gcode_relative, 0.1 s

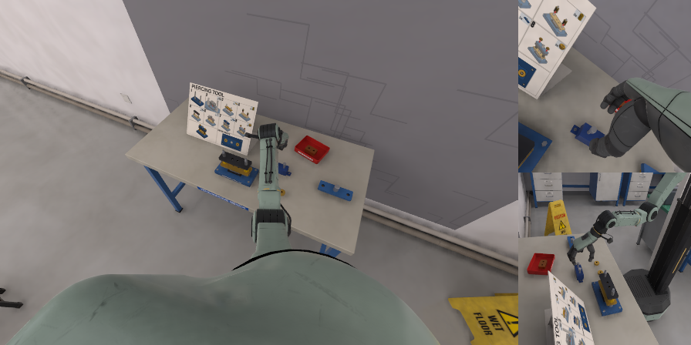R 725 306 946, -1 0 -100, 100 6 -1, 68, tips 20 13 148, 31 99 150, 8 99 149, -13 49 79. Base. Camera 94 36 1713, 51 29 -81, 49 -87 0

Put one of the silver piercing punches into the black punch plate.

G91 G1 X2.4 Y-3.4 Z-7.1 A0.0 B0.0 C0.0 S67.9
